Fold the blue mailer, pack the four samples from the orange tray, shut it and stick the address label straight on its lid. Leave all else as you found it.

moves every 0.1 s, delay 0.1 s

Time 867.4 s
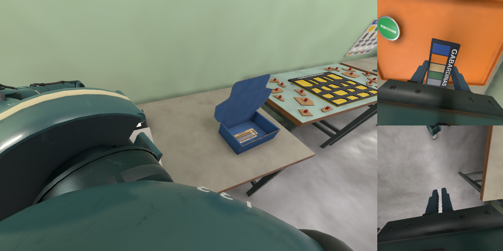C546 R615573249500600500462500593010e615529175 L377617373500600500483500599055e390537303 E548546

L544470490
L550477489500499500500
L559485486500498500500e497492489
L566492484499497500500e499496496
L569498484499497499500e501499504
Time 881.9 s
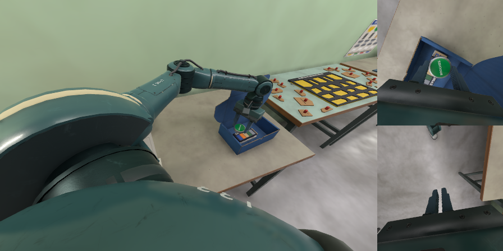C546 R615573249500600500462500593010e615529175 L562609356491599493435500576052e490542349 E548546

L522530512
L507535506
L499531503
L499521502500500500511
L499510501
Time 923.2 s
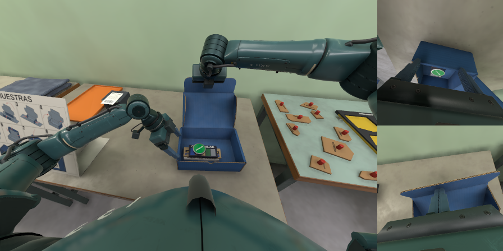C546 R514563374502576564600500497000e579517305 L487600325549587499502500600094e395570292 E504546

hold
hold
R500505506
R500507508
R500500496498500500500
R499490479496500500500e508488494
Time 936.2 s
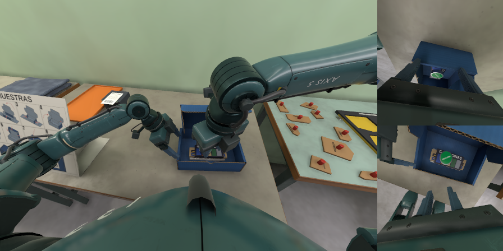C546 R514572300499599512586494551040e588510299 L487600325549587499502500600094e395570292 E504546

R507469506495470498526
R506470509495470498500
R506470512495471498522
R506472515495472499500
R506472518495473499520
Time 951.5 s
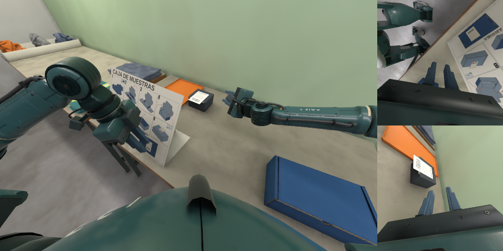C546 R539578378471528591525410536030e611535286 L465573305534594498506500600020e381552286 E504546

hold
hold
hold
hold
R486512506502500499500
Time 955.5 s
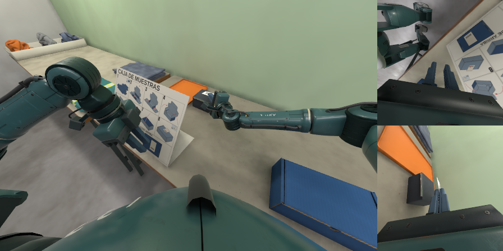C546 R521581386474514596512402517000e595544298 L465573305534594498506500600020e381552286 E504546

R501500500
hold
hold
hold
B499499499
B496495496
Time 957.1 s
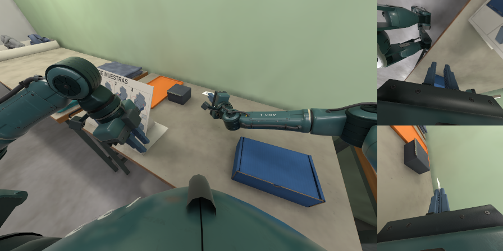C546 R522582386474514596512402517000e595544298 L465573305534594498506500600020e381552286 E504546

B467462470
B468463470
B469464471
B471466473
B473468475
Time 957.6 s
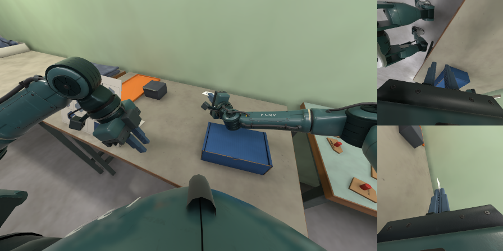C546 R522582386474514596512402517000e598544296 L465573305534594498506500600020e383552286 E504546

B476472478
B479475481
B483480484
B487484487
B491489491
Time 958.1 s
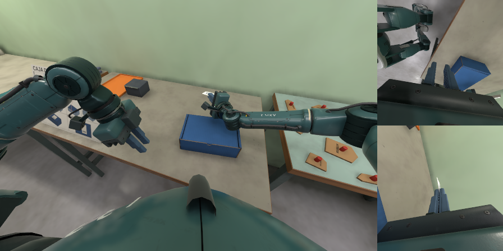C546 R522581386474514596512402517000e596544297 L465573305534594498506500600020e381552286 E504546

B495494495
hold
hold
hold
hold
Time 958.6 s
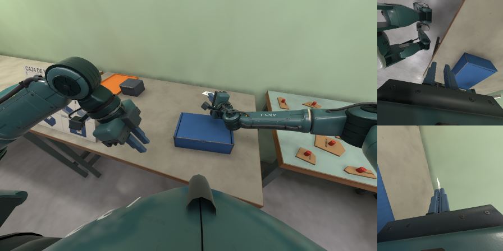C546 R522582386474514596512402517000e595544298 L465573305534594498506500600020e381552286 E504546

hold
R499500489500496500500 L509500517503511503495
R498501478500492500500 L518499533507522505490
R499502473500491500500 L525498541508528506500
R497501472500490500500 L524499541509528507500e535486534
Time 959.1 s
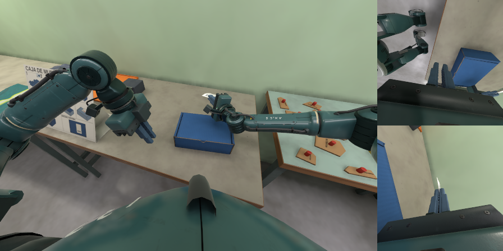C546 R521582380468514594511402518000e598544296 L470573313529596497526495596009e387553293 E504546

R496500472500490500500 L523499542509528507500e533480530
R497501472500490500500 L523499543509528507490e531475526
R498501472500490500500 L523500541509529506500e531478522
R498501472500490500500 L521500541510529506500e533484519
R497501472500491500500 L520501539509528506500
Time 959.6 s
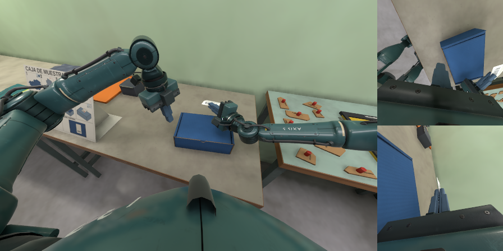C546 R520582365452514586508402520000e608544288 L482573335516599500571488570000e405545308 E504546

R497501473500491500500 L520503538509528507500
R497502473500492500500 L519504537509528507500
R497503473500493500500 L519504536510528506500
R496504474500495500500 L518505536510529506500
R496504476500497500500 L518505535509529506500
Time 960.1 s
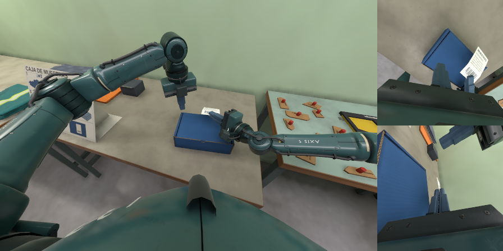C546 R518583349440513578505402520000e615545280 L492575356506599511598492520000e424539316 E504546

R495505477 L519505535509528506500
R495506479 L518505533509526506500
R497504486 L511503522506517504500
hold
hold
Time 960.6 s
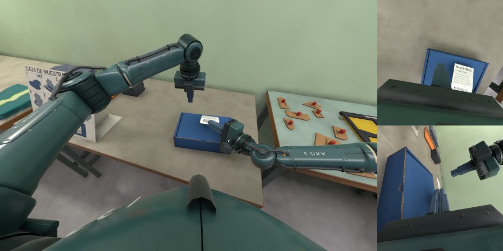C546 R517585341439513578505402520000e616547278 L499577368503598520599501485000e435537317 E504546

R499500501500499500500 L500500500
hold
hold
hold
hold
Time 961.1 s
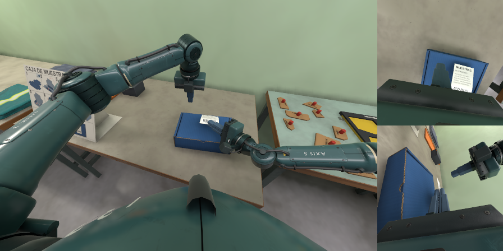C546 R517585341438513577504402520000e616547278 L499577368503598520599500485000e435537317 E504546

hold
R499500500 L499500500
hold
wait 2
R500507498499499500500 L519509495
R500515496498498500500 L538519489
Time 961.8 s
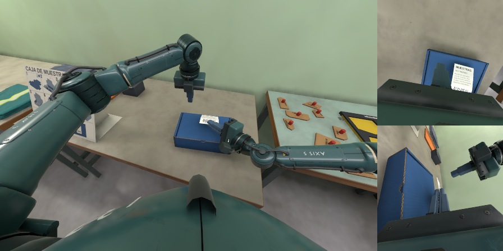C546 R516585341438513577504402521000e616547278 L499577368503598520599500485000e435537317 E504546

R500519496497498501500 L548525485
R500519496496498501500 L545525486
R499517496495499501500 L535529489e528510496
R499516496495499500500 L524532492
R499510497 L512527496
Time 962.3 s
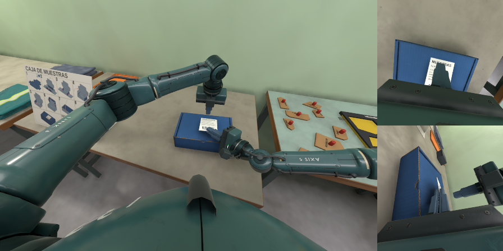C546 R516594339436518574505404527000e616551277 L520590362503598520599501485000e451542317 E504546

R500504499499500500500 L504518498
L500512500
L499512500
L500512500
L500511500
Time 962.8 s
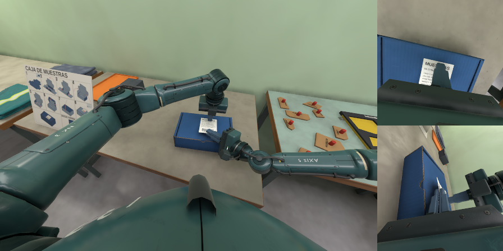C546 R516596339435519574505404529000e616552277 L522599361503598520599500485000e454547316 E504546

L500509500
hold
hold
hold
R499499499500500500510
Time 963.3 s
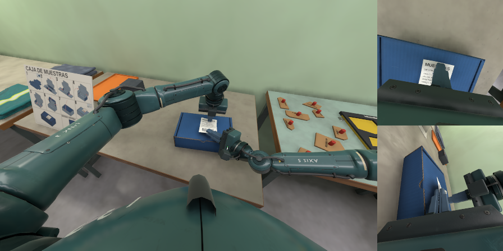C546 R516596339435518574505404529000e616552278 L522600361503598521599500485000e454547316 E504546

R500498499
R500497499
R500497499500500499505
R500497499 L500509501500500500500
R501497500
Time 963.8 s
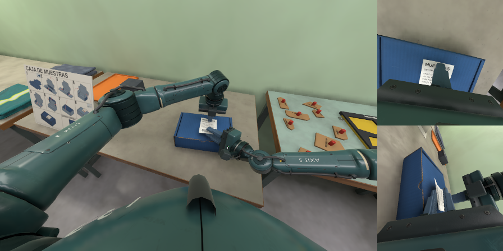C546 R516594338436518574505404528016e616552278 L522600362503598521599500485000e454547316 E504546

R505498496
R510497490
R513497486e512493485
R515496486499500500506
R520494488498500501500
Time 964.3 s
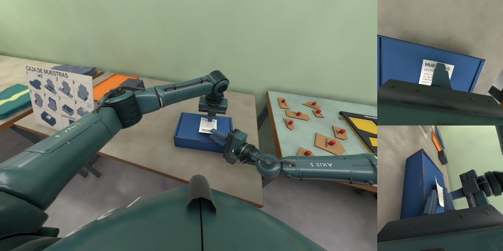C546 R520592334436519574505404528016e619550274 L522600362503598521599500484000e454547316 E504546

R526491489498500501519 L500507500
R532486492497500501500 L499499500
R537483494496500501532 L499491498
R540481494495500501500 L497490487
R538481493495499501540 L496494476
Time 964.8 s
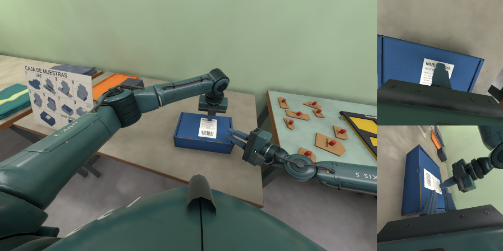C546 R538585328436522573506406534027e630541250 L522597359503598521599500485000e452546316 E504546

R529486495496499501533 L497503481
R520492498 L498507493
R515494499498500501500 L500509500
R514493498 L500509500
R514493497498500500500 L500509500
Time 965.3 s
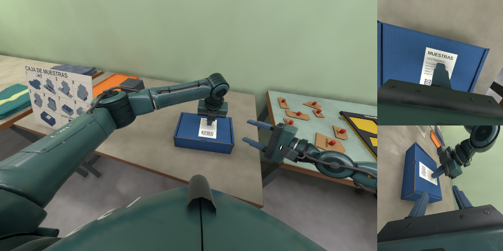C546 R548580327435525571507408539060e632538238 L521600354503598521599500485000e449548316 E504546

R511496498 L500508500
hold
R502500502500500501500 L500502500
R501500501 L500493499
L498489491
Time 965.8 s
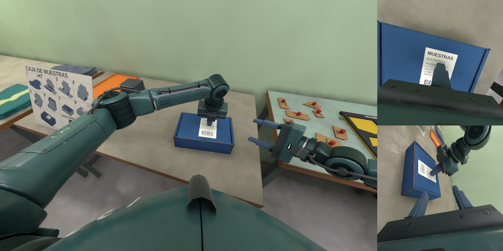C546 R552578326435526571507409540060e632537233 L521600354503598521599500485000e449549316 E504546

L496491479
L496504478e490501501
L498516488
L500516497
L500509500
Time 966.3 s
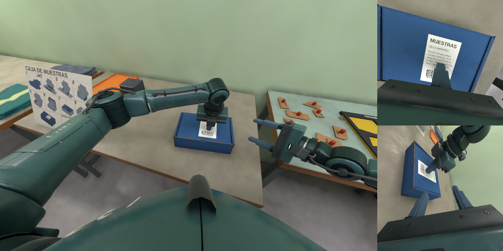C546 R552578326435526571507409540060e632537233 L520600348503598521599500485000e445549316 E504546

R500501501 L500502500
L500493500
L499489491
L497491477
L496503476
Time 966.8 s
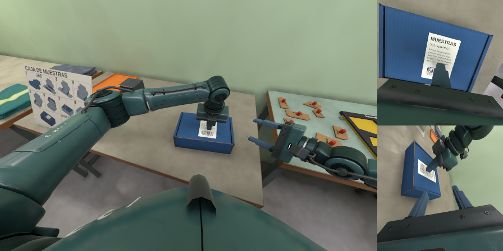C546 R552578326435526571507409540060e632537233 L519597345503598521599500485000e445548316 E504546

L497515488
L500517497
hold
L500501500
L500492500499500500513
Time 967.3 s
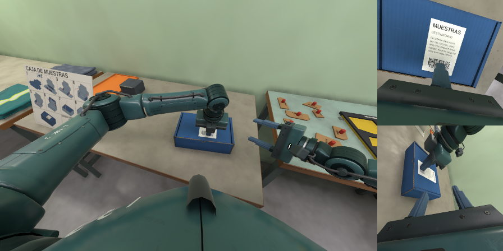C546 R552578326435526571507409540060e632537233 L518600340503598521599500485000e443550316 E504546

L500489500
L500491499
hold
L501499500500500500512
hold
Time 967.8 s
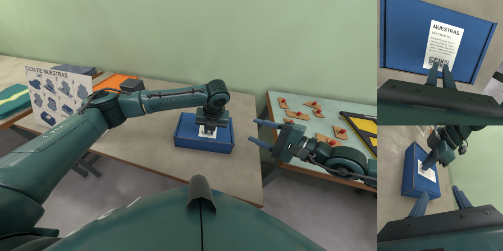C546 R552578326435526571507409540060e632537233 L518597340503598520599500485017e442549316 E504546

L500500500500500500516
hold
L500500500500500500516
L500500499
hold
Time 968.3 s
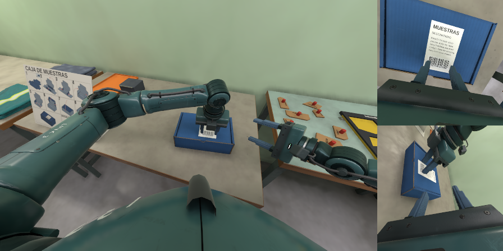C546 R552578326435526571507409540060e632537233 L518597340503598520599500485050e442549316 E504546

L500506499
L500515500
L500516500
L500509500
L500501499
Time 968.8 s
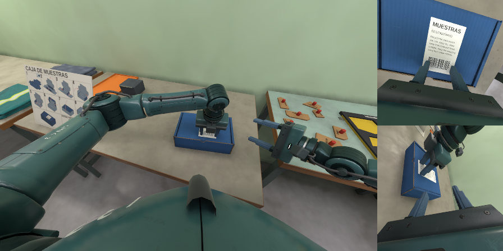C546 R552578326435526571507409540060e632537233 L519600340503598521599500485050e443550316 E504546

L500492500
L501488510
L504491524
L504503525
L502514514
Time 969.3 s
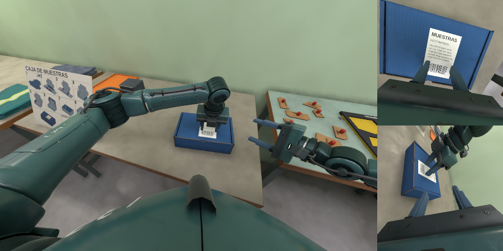C546 R552578326435526571507409540060e632537233 L519597346503598520599500485050e444548316 E504546

L501516503
hold
L500502499
L500493499
L502489509
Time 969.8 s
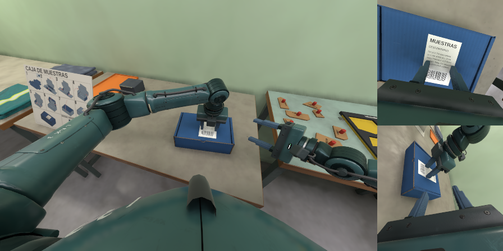C546 R552578326435526571507409540060e632537233 L520599347503598520599500485050e445549316 E504546

L504490524
L504503525
L502515514
L500516503
hold
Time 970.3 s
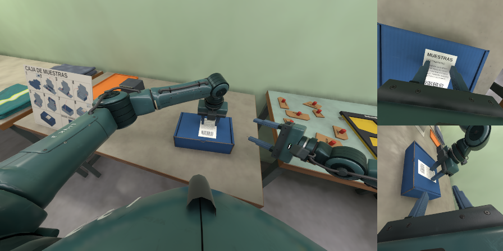C546 R552578326435526571507409540060e632537233 L521600356503598520599500485050e450548316 E504546

L499502500
L500493500
L501489509
L504491523
L504503524
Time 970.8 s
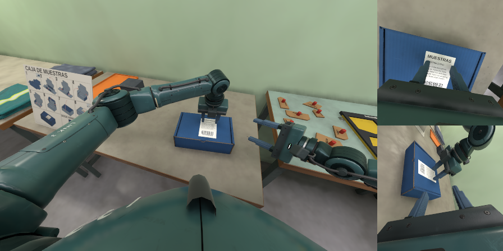C546 R552578326435526571507409540060e632537233 L521597358503598520599500485050e450547316 E504546

L502514513
L500516503
hold
hold
hold
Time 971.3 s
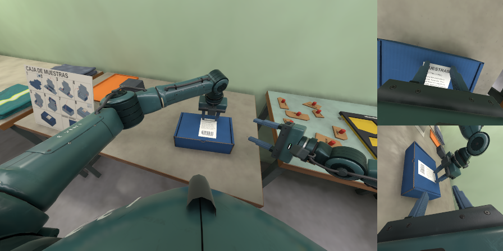C546 R552578326435526571507408540060e632537233 L522600364503598521599500485050e455548316 E504546

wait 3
R501500502
hold
hold
L500505499
L498490499e497491502
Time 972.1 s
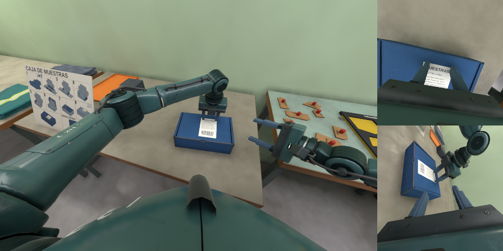C546 R552578326435526571507408540060e632537233 L522600363503598521599500485050e455547316 E504546

L495472499499500500506
L483463497
L471468494500501500512
L462476493
L459481492500500500506
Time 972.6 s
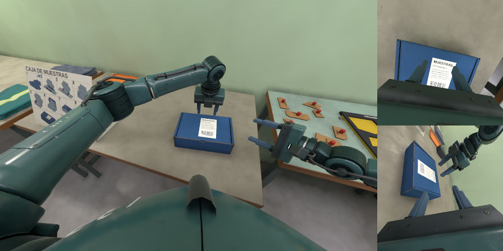C546 R552578326435526571507409540060e632537233 L516588362503598521599500484062e447542317 E504546

L457482492
L457482492500500500506
L457482491
L456483491499500501506
L457483492e461492490
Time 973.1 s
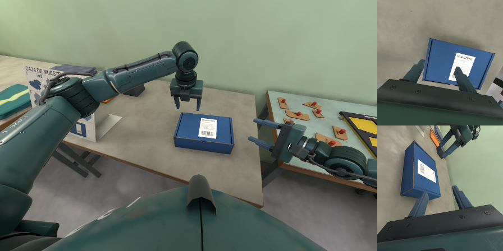C546 R552578326435526571507409540060e632537233 L494578357504598521599500484074e424540316 E504546

L460484492e465491489
L474489495
hold
hold
hold
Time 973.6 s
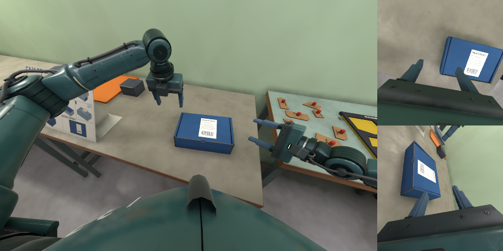C546 R552578326435526571507409540060e632537233 L479572354503598521599500484080e411537312 E504546

hold
hold
L500500500
hold
hold
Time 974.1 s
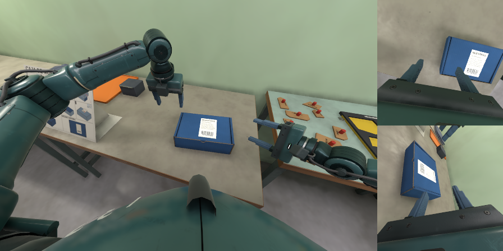C546 R552579326435526571507409540060e632537233 L479572354503598520599500484080e411537312 E504546

hold
hold
hold
hold
hold
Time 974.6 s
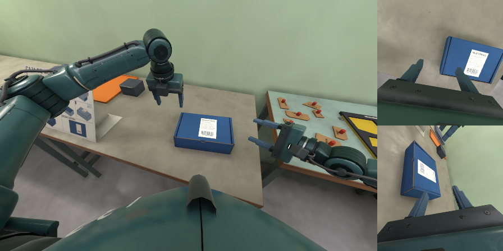C546 R552579326435526571507409540060e632537233 L479572354503598520599500484080e411537312 E504546

done
